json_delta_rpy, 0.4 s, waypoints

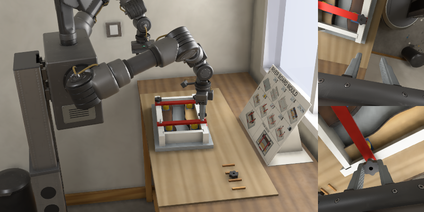R 579 -27 1001, 0 0 -100, 45 89 0, 30. L 400 289 1136, 0 0 -100, -99 14 0, 42. Base. Camera -15 -1609 1904, 22 86 -45, 96 -26 -4

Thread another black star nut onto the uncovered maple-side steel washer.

{"right": {"position": {"x": 0.1, "y": -0.3, "z": -3.7}, "grip": 0.00}, "left": {"position": {"x": 0.0, "y": -0.5, "z": 0.1}}}
